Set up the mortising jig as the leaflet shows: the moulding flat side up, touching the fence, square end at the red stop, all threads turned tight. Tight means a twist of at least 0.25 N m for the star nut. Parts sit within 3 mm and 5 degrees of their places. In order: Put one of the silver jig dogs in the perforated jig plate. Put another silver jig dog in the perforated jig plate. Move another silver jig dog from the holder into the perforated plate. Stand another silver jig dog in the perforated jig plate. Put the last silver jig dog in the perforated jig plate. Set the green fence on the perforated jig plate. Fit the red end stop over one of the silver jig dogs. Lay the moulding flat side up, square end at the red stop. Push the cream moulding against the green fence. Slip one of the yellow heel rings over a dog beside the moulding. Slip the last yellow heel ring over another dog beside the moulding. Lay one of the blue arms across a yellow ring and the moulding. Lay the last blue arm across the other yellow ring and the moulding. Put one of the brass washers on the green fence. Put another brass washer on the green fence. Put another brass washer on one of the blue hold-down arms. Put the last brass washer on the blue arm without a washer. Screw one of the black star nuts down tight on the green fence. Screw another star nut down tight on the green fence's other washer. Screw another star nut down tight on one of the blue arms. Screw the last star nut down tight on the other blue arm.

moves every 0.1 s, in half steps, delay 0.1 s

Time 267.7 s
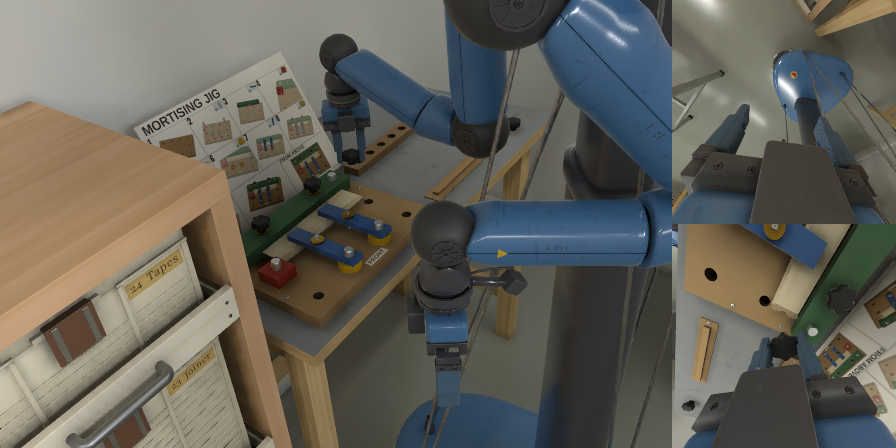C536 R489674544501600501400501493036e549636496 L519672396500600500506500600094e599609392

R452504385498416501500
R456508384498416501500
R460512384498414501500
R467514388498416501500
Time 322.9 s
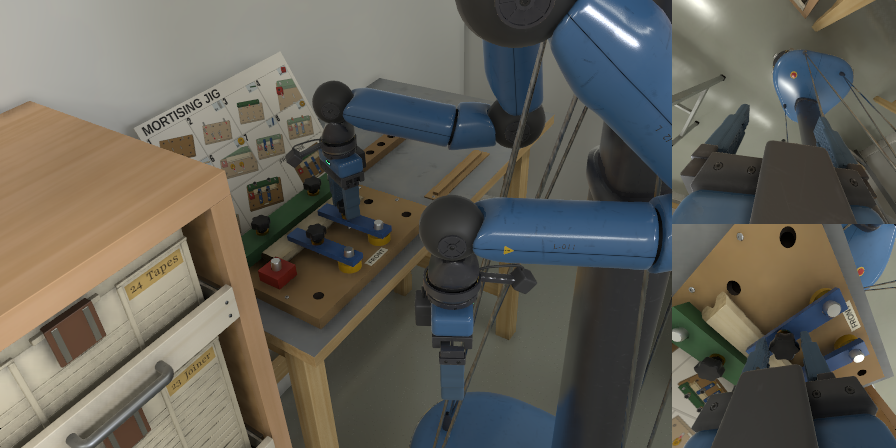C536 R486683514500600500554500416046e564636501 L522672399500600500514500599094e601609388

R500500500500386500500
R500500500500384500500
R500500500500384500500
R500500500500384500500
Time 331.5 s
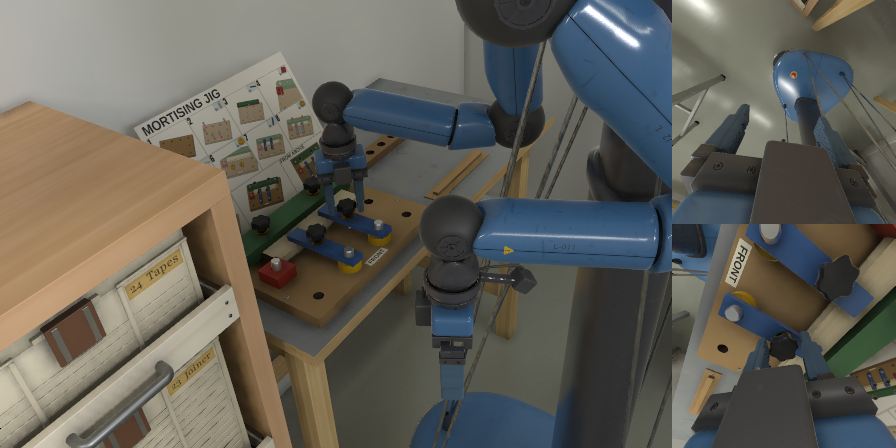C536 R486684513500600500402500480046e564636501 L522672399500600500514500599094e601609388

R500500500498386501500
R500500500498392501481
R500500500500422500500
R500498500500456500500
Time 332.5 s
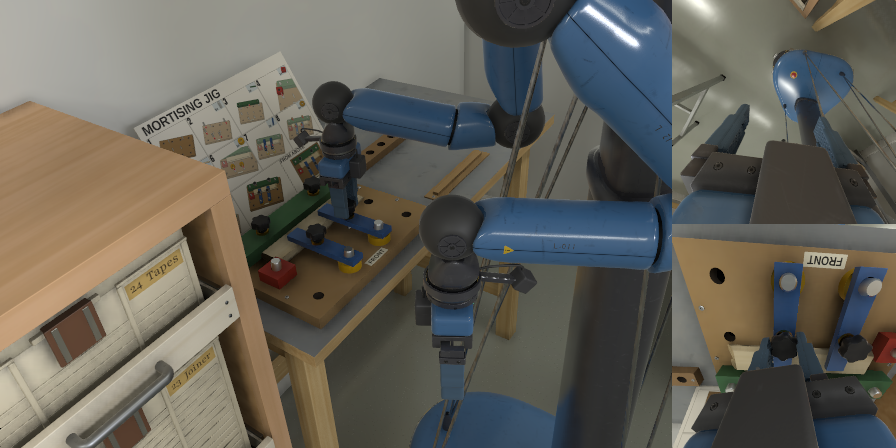C536 R486684514500600500459500409036e564636501 L522672399500600500514500599094e601609388

R499498498500550500500
R499498498500598500500
R499498498500616500500
R499498498500620500500
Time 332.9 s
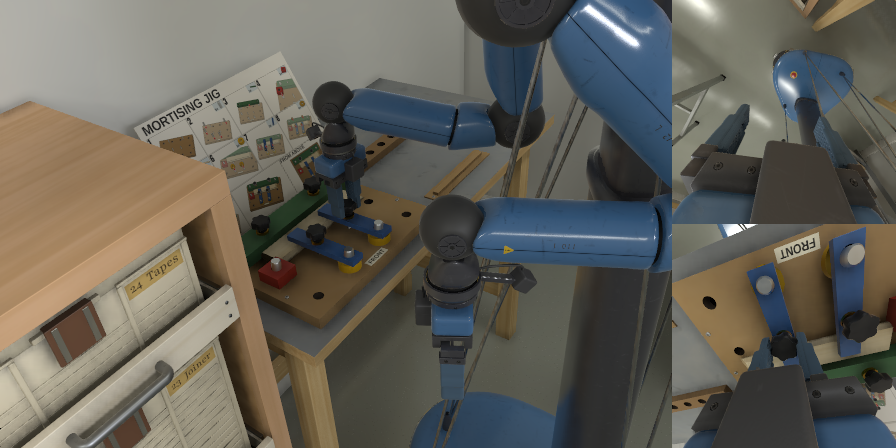C536 R486684514500600500423500436036e564636501 L522672399500600500514500599094e601609388

R499498498500620500500
R498498497500618500500
R498498497502618499500
R498498497500618500500
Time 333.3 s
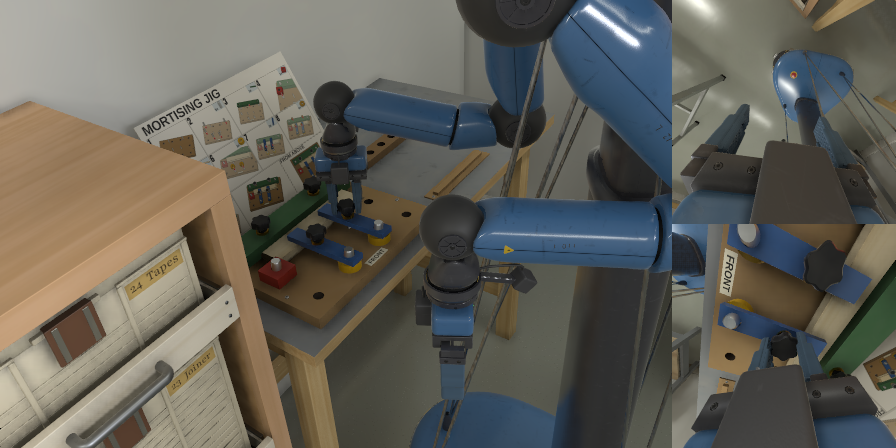C536 R486684514500600500402500519036e565636501 L522672399500600500514500599094e601609388

R498500497500620500500
R496500497500620500500
R496500497500620500500
R496500497500620500500
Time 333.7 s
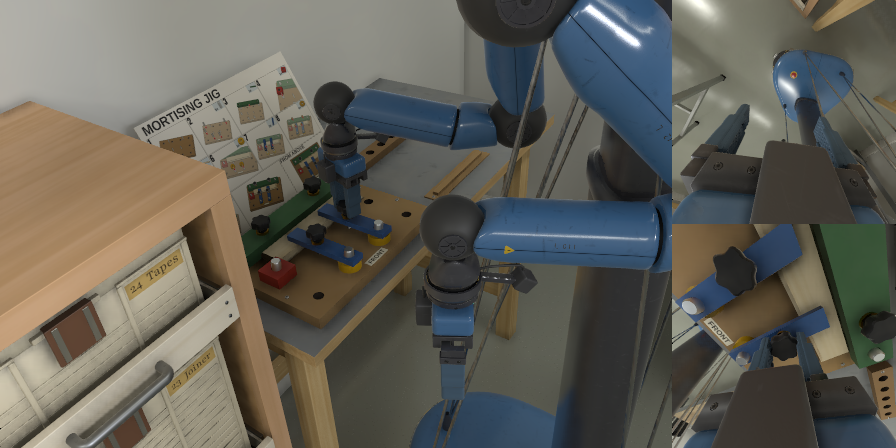C536 R487684514500600500453500588036e565636501 L522672399500600500514500599094e601609388

R496500497500620500500
R496500497500620500500
R495500498500620500500
R496500500500618500500
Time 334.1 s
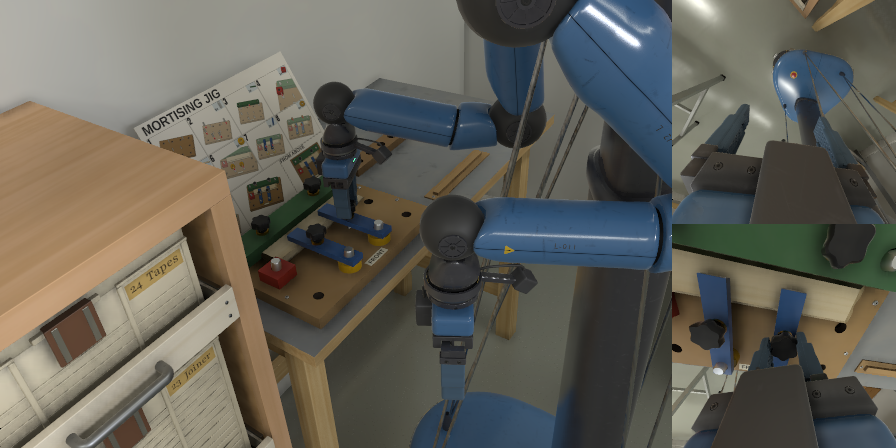C536 R487684514500600500539500592036e565636501 L522672399500600500514500599094e601609388

R496500500500618500500
R496500500500620500500
R496500500500620500500
R496500500500620500500
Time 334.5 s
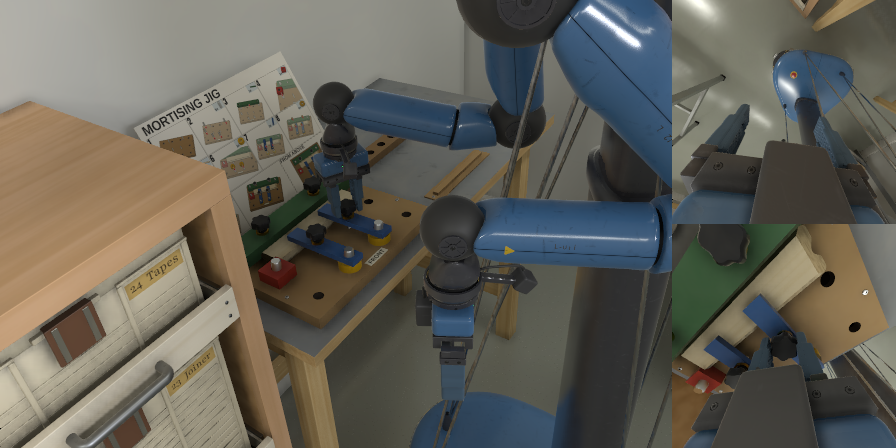C536 R486684513500600499596500528036e564636501 L522672398500600500514500599094e601609388

R498500501502620499500
R498500501502618499500
R498500501502620499500
R498500501500618500500
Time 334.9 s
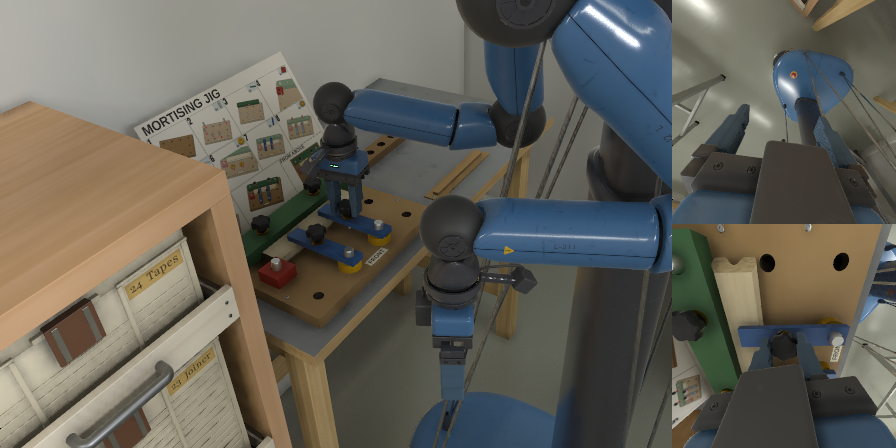C536 R486684513500600500582500443036e564636501 L522672399500600500514500599094e601609388

R498500501500616500500
R500500500500610500510
R500500500500568500500
R500500500499524498500
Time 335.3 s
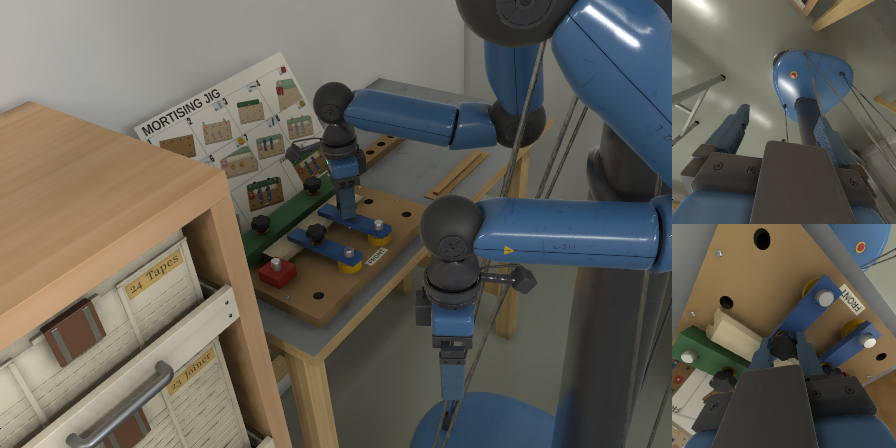C536 R486684514500600500515500401036e564636501 L522672399500600500514500599094e601609388

hold
R500498500500492500500
R500498500501450502500
R500500500500406500500
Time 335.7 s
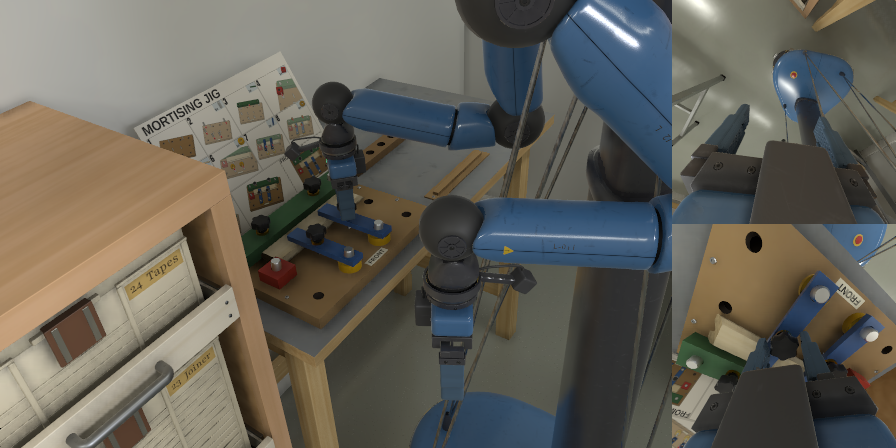C536 R486684514500600500518500402046e564636501 L522672399500600500514500599094e601609388

R500500500500388500500
R500500500500384500500
R500500500500384500500
R500500500500384500500
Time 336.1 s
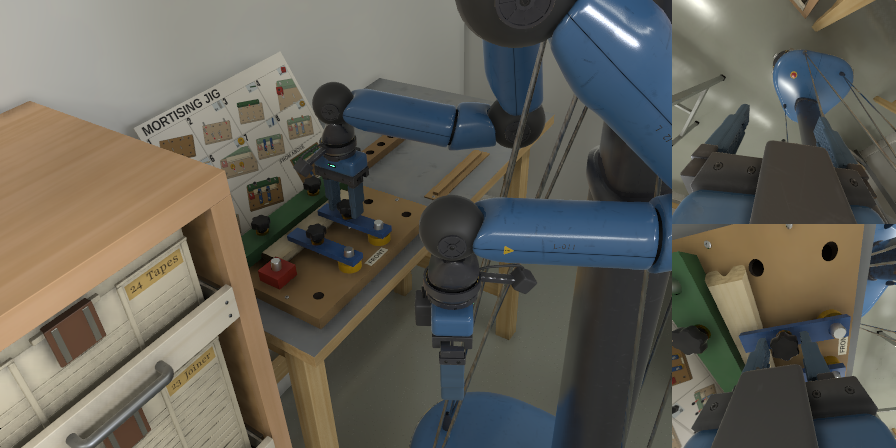C536 R486684514500600500585500447046e564636501 L522672399500600500514500599094e601609388

R500500500498384501500
R500500500498384501500
R500498500500384500500
R500498500500384500500
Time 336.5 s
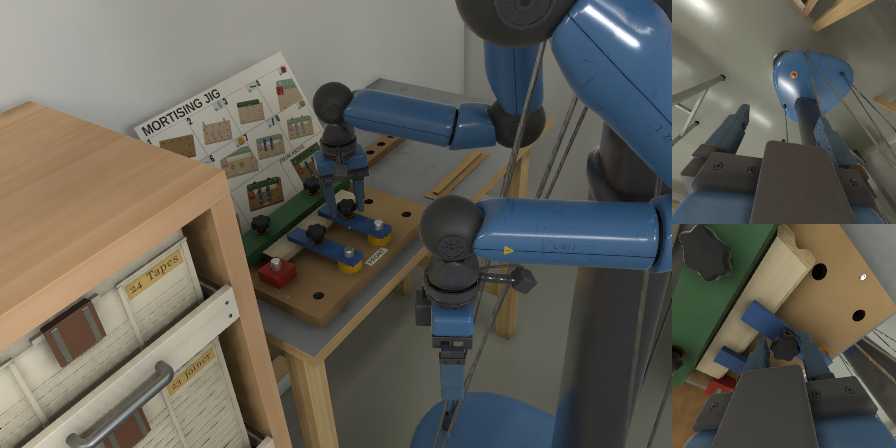C536 R486684514500600499595500532046e564636501 L522672399500600500514500599094e601609388

R500500500500384500500
R500500500500384500500
R500500500500382500500
R500500500500384500500
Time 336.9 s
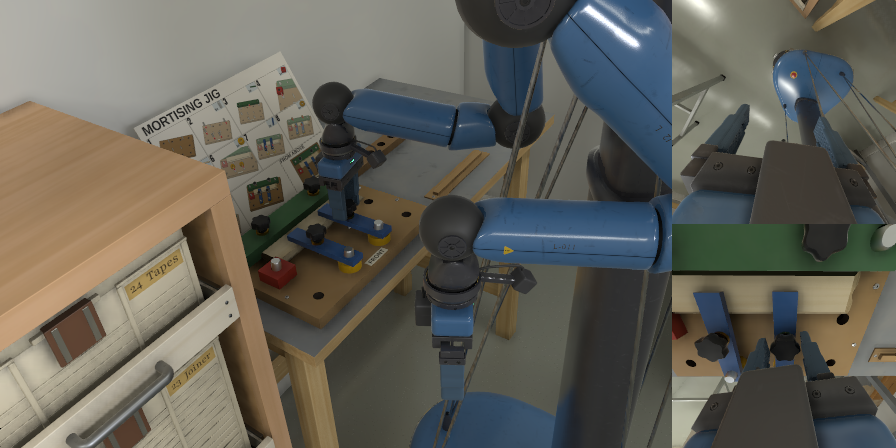C536 R486684514500600500536500593046e564636501 L522672399500600500514500599094e601609388

R500500500500384500500
R500500500500384500500
R500500500500384500500
R500498500500390500481
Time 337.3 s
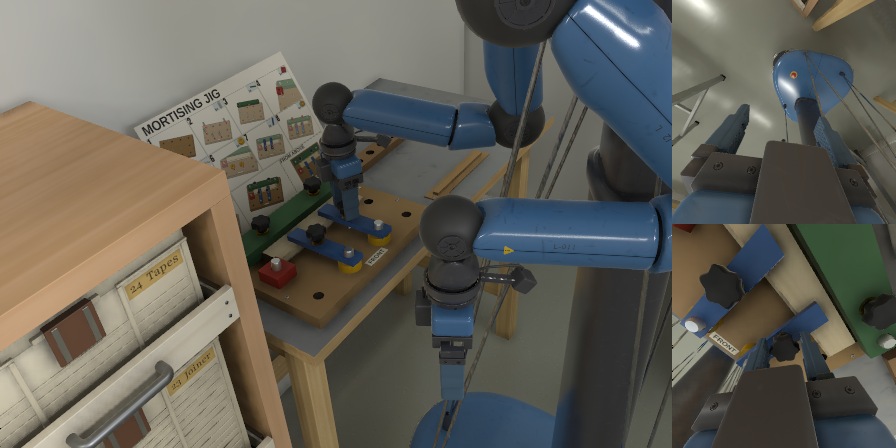C536 R486684514500600500451500587046e564636501 L522672399500600500514500599094e601609388

R500498500500420500500
R500500500500456500500
R500500500500482500500
hold
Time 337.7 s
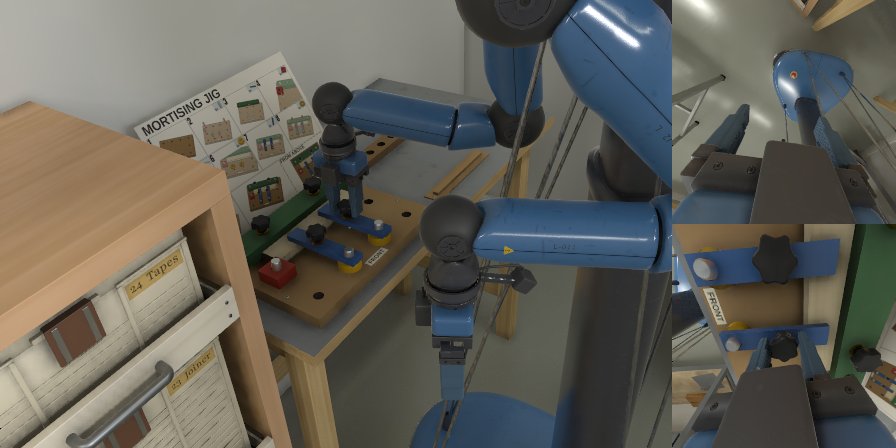C536 R486684513501600500414501552037e564636501 L522672399500600500514500599094e601609388

hold
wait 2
R498500501500540500500
R498500501500582500500
R498500501501596502500
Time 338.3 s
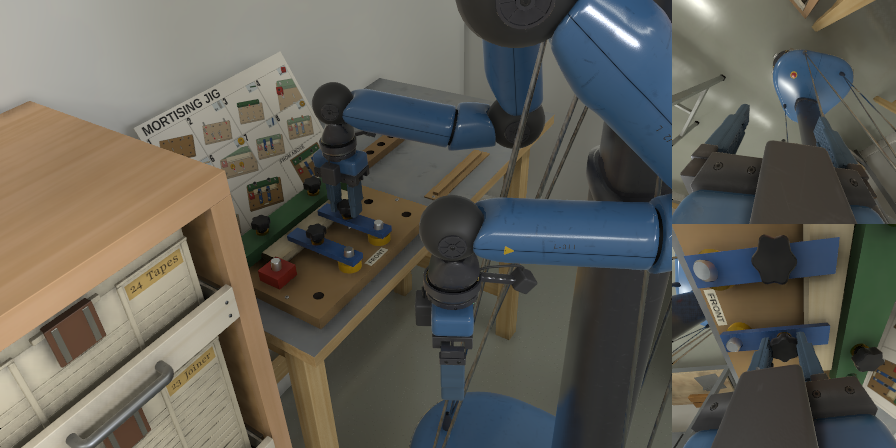C536 R486684513501600500421501561036e564636501 L522672398500600500514500599094e601609388

R500500500500598500500
R500500500500598500500
R500500500500598500500
R500500500502596499500
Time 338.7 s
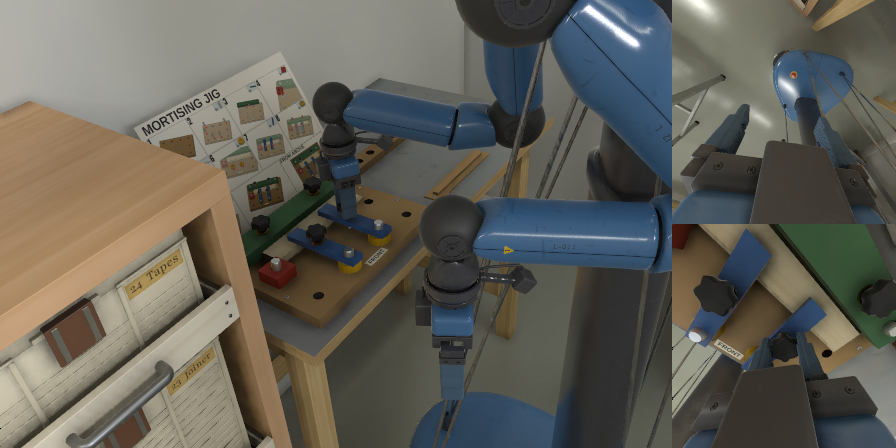C536 R486684514500600499482501598036e564636501 L522672399500600500514500599094e601609388

R500500500502596499500
R499500498500598500500
R499500498500596500500
R499500498502596499500
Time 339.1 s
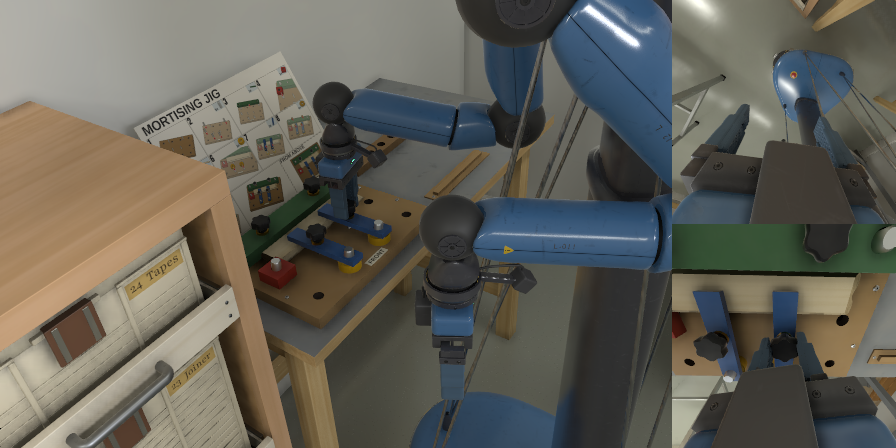C536 R486684514500600499553500585036e564636501 L522672399500600500514500599094e601609388

R499500498502598499500
R499500498500596500500
R499500498500596500500
R498500497500598500500
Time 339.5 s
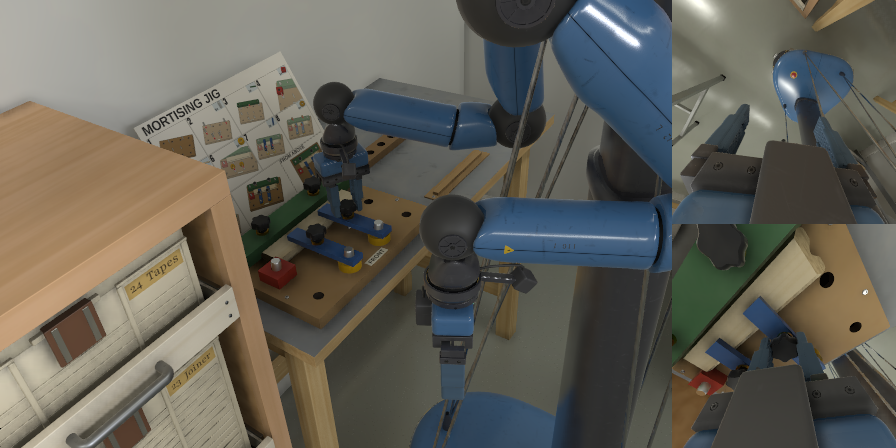C536 R486684514500600500596500528036e564636501 L522672399500600500514500599094e601609388

R498500497500598500500
R498500497500598500500
R497500499500596500500
R500500500500470500500
